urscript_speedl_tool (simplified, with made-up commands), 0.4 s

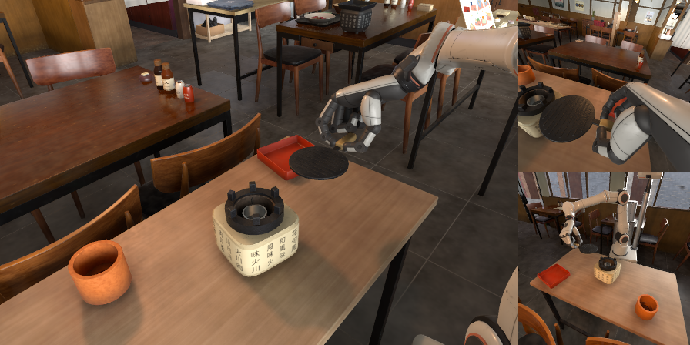R 172 433 708, -30 90 -32, -71 1 70, 5, tips 26 46 155, 30 82 157, 9 64 89, -14 62 79, -31 60 72. Camera 585, -2 57 82, 100 3 0

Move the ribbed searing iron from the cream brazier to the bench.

speedl(in_tool([-0.095, 0.001, 0.138, 0.02, 0.00, -0.02]), a=5)
rq_move(255)
set_thumb([0.000, 0.000, 0.000])
set_index([0.000, 0.000, 0.000])
set_middle([0.000, 0.000, 0.000])
set_ring([0.000, 0.000, 0.000])
set_little([0.000, 0.000, 0.000])
